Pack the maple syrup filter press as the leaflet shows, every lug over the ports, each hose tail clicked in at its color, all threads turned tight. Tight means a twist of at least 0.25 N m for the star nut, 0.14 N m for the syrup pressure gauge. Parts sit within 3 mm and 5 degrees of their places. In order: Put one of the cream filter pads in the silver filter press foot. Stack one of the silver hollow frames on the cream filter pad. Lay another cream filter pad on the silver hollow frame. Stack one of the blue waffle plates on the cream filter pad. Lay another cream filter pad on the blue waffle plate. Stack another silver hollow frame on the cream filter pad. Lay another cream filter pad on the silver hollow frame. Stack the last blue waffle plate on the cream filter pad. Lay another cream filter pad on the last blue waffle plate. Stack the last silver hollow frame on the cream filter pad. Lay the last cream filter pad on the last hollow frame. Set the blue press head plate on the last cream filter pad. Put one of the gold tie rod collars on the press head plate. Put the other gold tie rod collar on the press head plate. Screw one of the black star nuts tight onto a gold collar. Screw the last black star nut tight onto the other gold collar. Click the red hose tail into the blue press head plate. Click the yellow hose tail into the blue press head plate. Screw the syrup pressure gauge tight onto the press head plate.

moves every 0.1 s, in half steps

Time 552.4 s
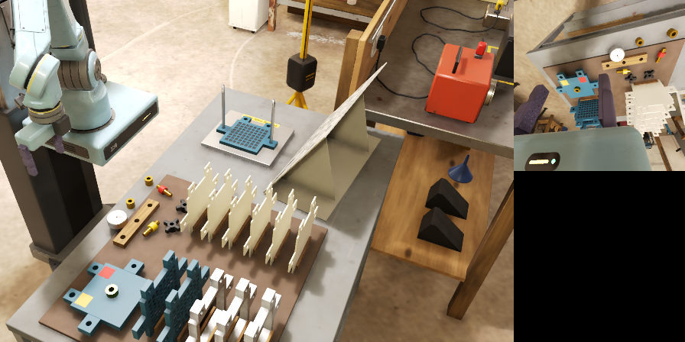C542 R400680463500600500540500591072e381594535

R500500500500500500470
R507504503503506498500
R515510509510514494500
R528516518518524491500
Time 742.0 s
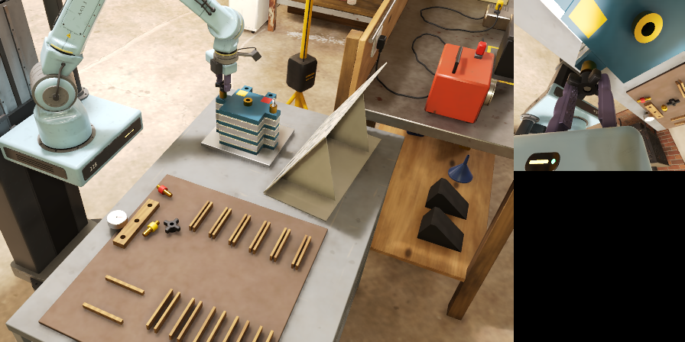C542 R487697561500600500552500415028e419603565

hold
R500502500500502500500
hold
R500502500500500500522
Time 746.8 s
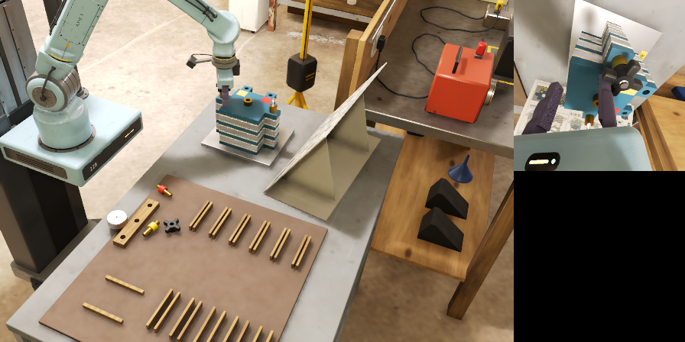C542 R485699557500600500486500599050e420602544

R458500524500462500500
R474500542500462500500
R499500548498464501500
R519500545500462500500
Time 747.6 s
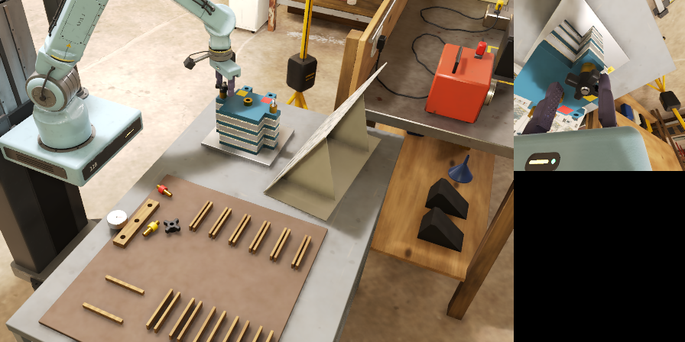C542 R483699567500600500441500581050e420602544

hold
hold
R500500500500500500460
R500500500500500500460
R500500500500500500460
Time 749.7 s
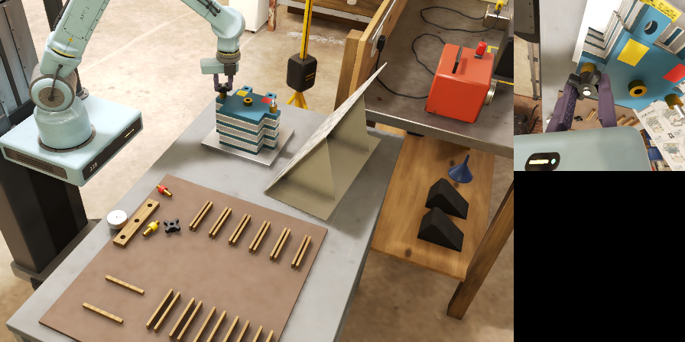C542 R489699564500600500600500510028e421603558

R500500496500538500500
hold
hold
R501500497500524500500
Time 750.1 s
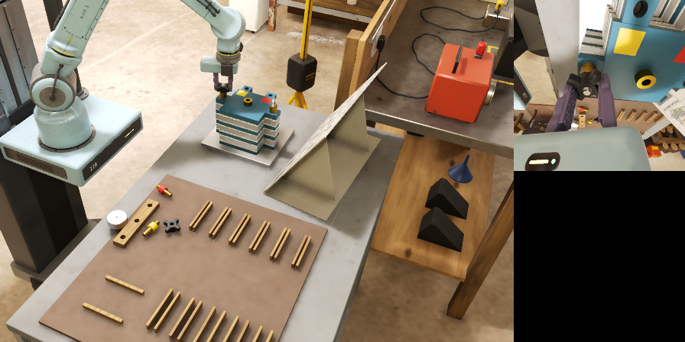C542 R489699564500600500600500494028e421603559

R500500496500540500500
R500500496500530500500
hold
hold
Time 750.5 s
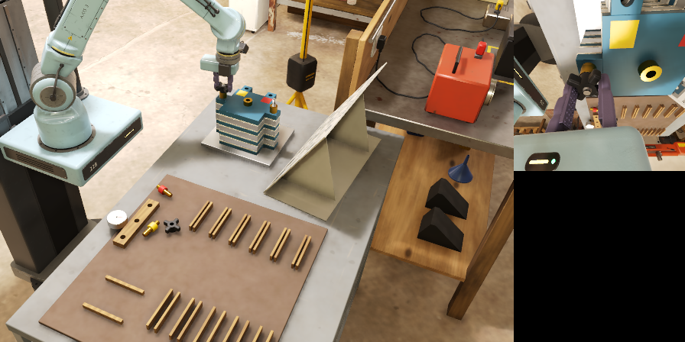C542 R489699563500600500597500476028e421603560

hold
hold
hold
hold
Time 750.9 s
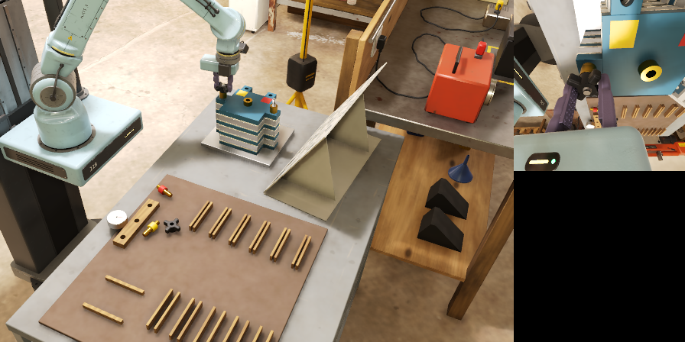C542 R489699563500600500597500475028e421603560

hold
hold
hold
hold
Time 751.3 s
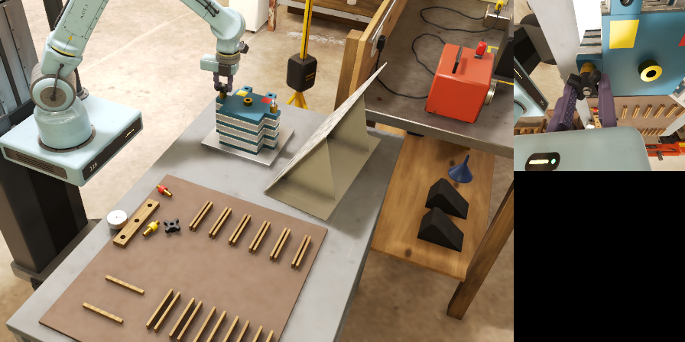C542 R489699563500600500597500475028e421603560

hold
hold
hold
hold
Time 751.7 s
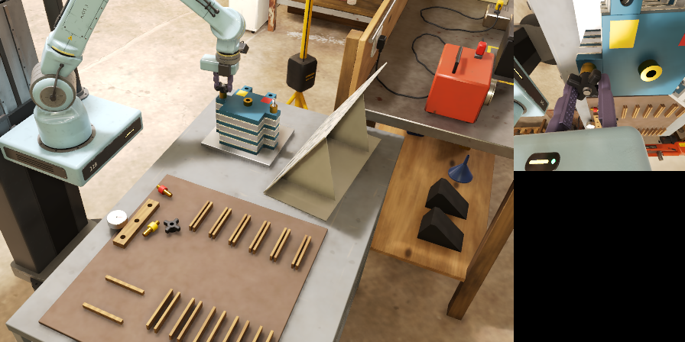C542 R489699563500600500597500475028e421603560

hold
hold
hold
hold
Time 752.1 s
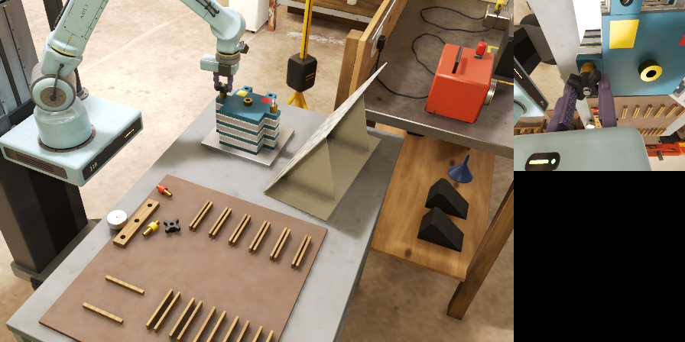C542 R489699563500600500597500475028e421603560

hold
hold
hold
hold
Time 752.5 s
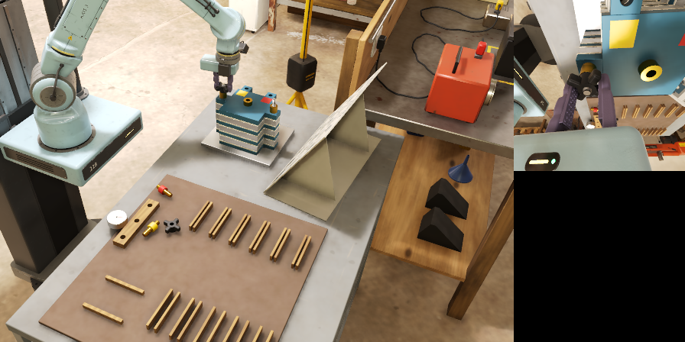C542 R489699563500600500597500475028e421603560

hold
hold
R500500500500502500513
hold
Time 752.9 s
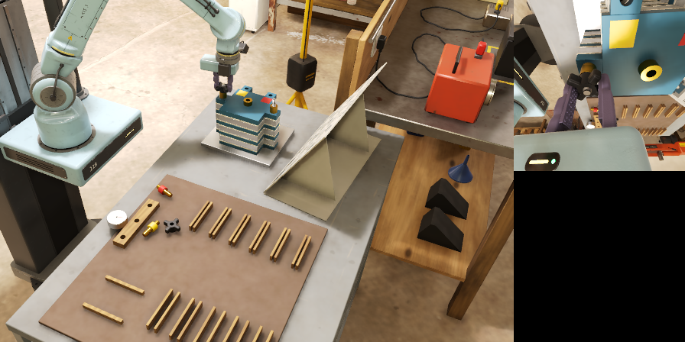C542 R489699563500600500597500475030e421603560

hold
hold
hold
R502488499
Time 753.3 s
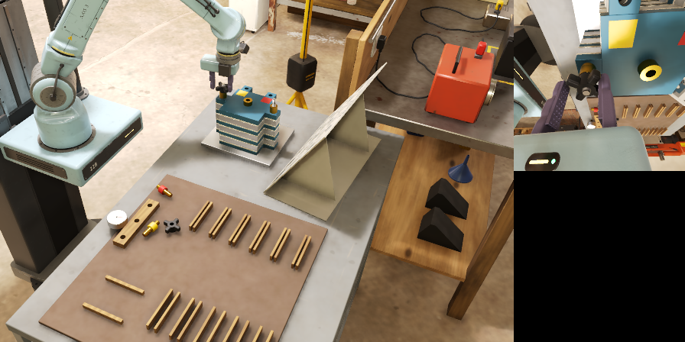C542 R489699563500600500597500474041e421603560

R505468497
R503450486
R501448471500502500500
R498448444501508497500
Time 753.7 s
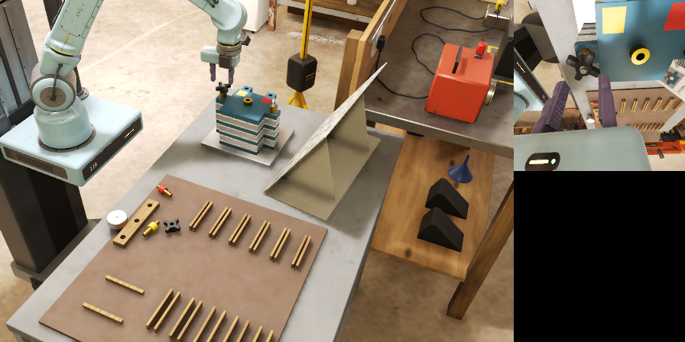C542 R490690560500600500596500473041e417601558

R494452414501512497500
R487466395500516500500
R482486388498520501500
R481506390498522501500
